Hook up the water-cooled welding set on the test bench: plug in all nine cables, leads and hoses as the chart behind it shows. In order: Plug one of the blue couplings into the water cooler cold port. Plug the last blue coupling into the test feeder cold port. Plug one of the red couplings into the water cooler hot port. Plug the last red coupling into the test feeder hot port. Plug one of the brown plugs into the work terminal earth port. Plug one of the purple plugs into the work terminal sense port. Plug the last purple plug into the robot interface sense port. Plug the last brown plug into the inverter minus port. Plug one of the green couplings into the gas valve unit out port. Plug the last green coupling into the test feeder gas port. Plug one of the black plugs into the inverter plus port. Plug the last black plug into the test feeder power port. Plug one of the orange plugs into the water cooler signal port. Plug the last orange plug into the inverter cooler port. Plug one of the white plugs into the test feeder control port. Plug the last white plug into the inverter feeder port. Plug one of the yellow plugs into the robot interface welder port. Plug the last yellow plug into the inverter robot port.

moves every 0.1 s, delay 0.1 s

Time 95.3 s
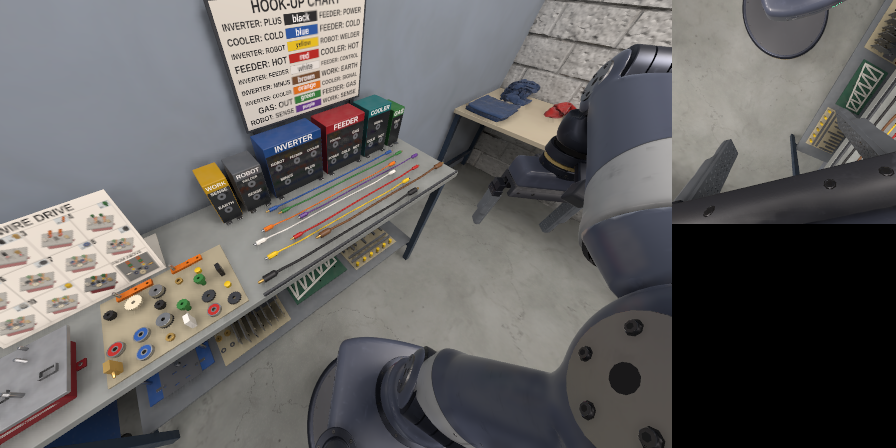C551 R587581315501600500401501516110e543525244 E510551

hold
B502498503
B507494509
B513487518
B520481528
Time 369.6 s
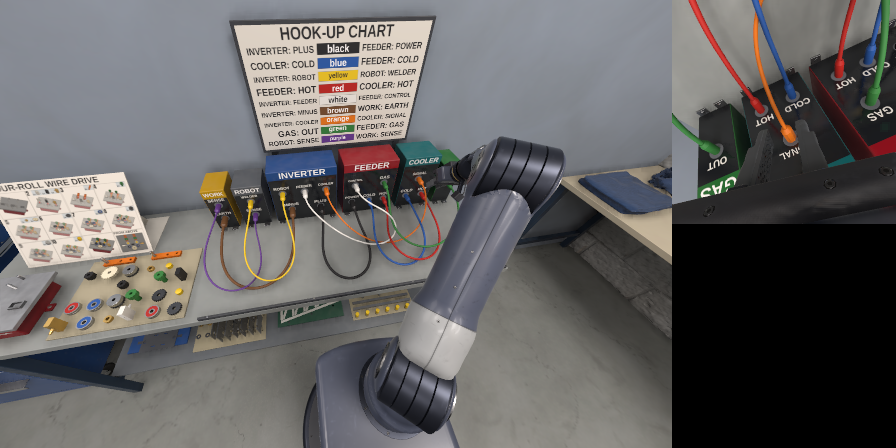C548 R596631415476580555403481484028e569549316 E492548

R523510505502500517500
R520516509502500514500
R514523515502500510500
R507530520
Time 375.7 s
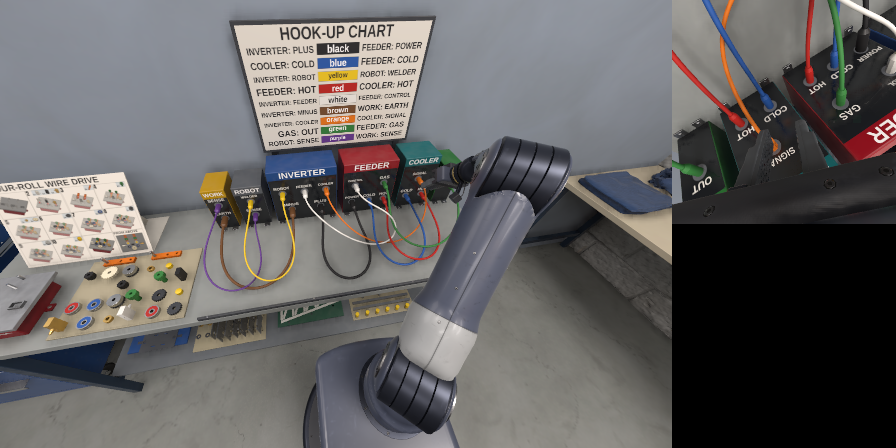C548 R585629412465577553406469484027e570549315 E492548

R447494495497498491500
R445496496497498493500
R447496497497499494500
R447496497497499493500
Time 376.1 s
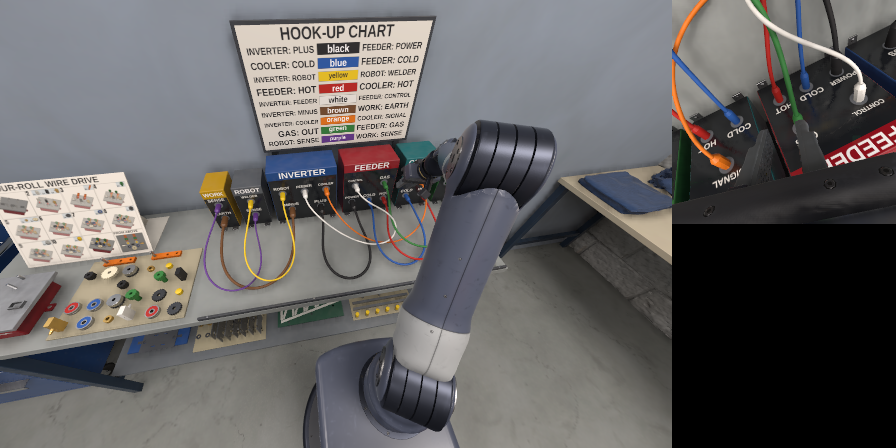C548 R562627410474583549403480484027e556540310 E492548

R446496497497499493503
R446496497498499494500
R446496497498499494500
R447496497497499494500
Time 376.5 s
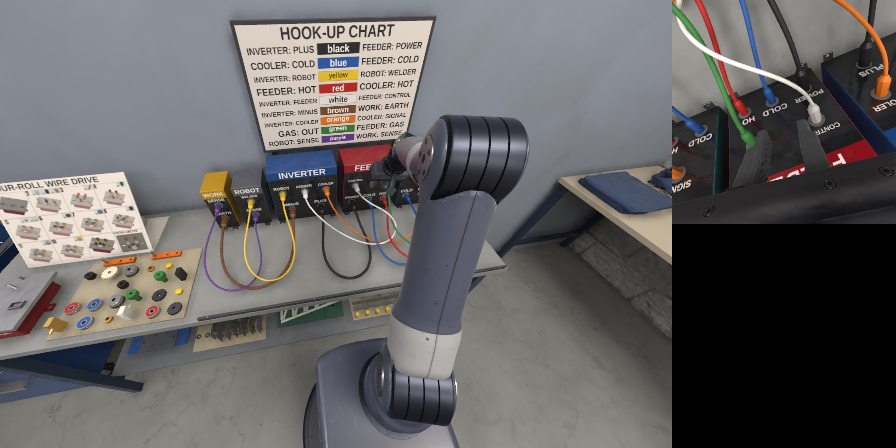C548 R538625409483587546402489483030e544537307 E492548

R448497497497499493500
R450498498497499493500
R453501501498499495500
R456505505
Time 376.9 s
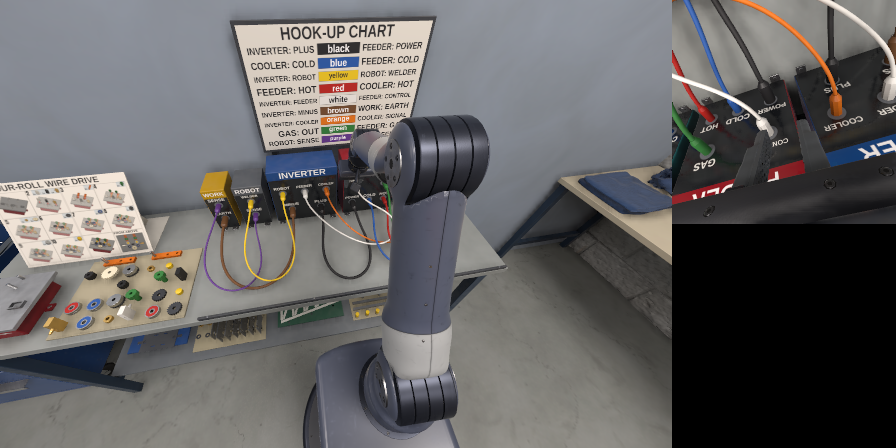C548 R516624408491590542402499482030e534537307 E492548

R460510509
R462515512500500500500
R471513510
R487506505
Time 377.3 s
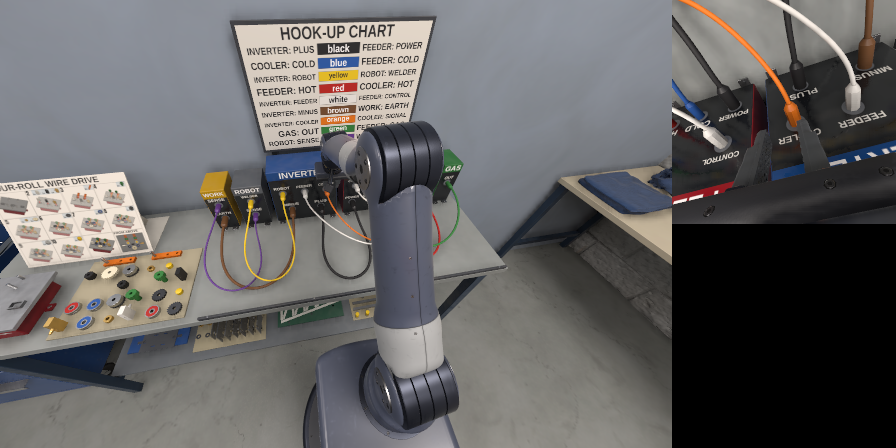C548 R498629412493591541402500482030e525542313 E492548

hold
hold
hold
hold
hold
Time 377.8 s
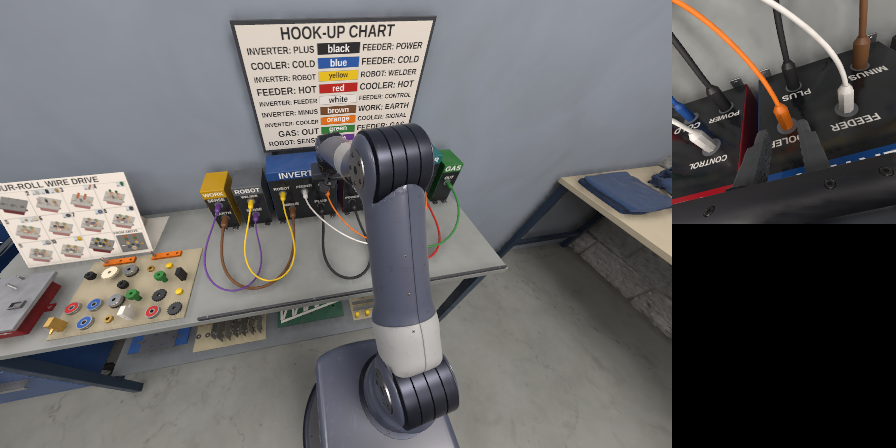C548 R496630413492591542402500482030e524543315 E492548

R502499499
hold
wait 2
R500512505
R500524510
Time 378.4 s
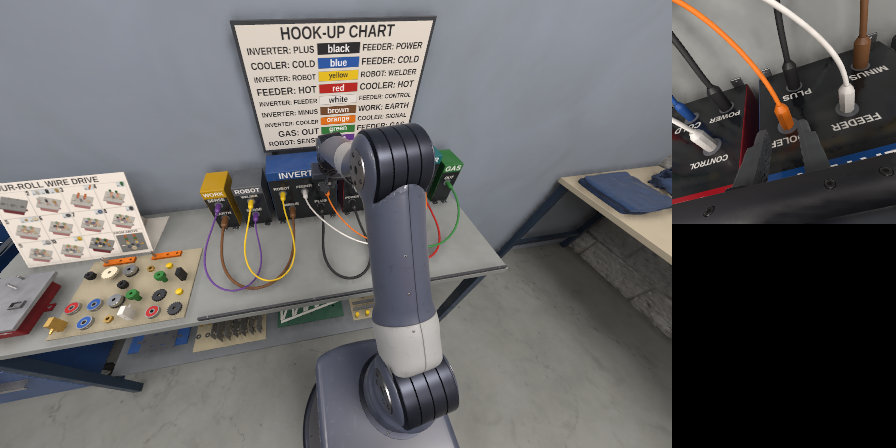C548 R497630413492591542402500482030e524543315 E492548

R499526511
R499520508
R500511504
R501503501
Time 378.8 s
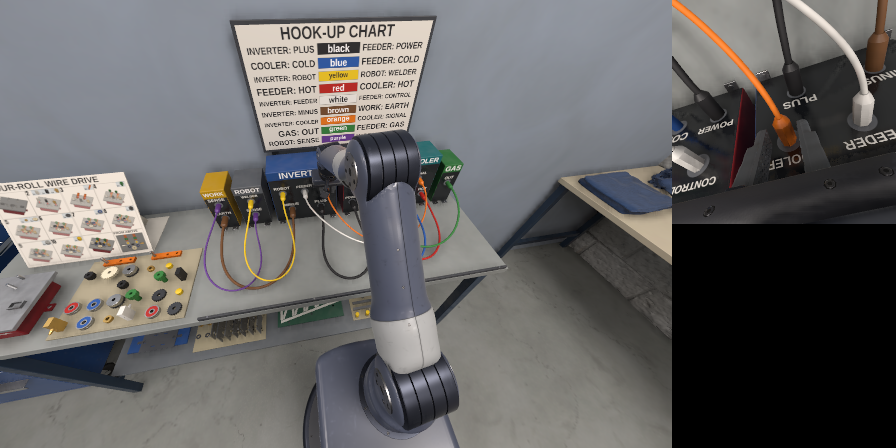C548 R496640417492591542402500482030e522549321 E492548

hold
R501499499500500500470
hold
hold
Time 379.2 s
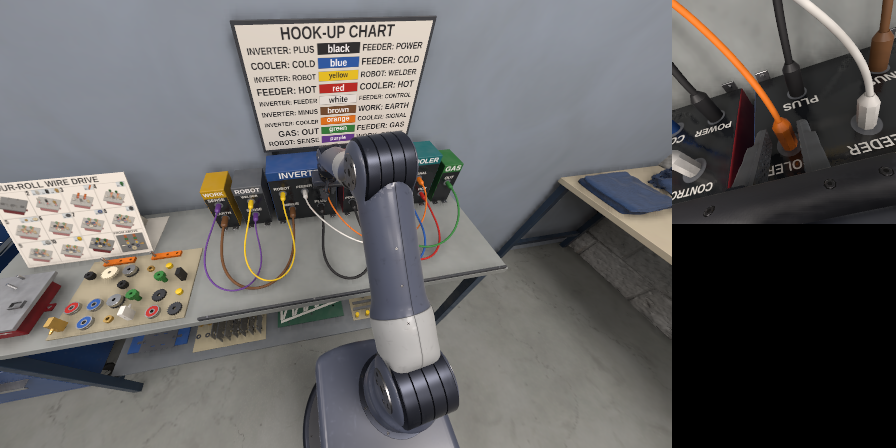C548 R496641418492591542402500482028e522549322 E492548

hold
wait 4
R501499498
R501499497
hold
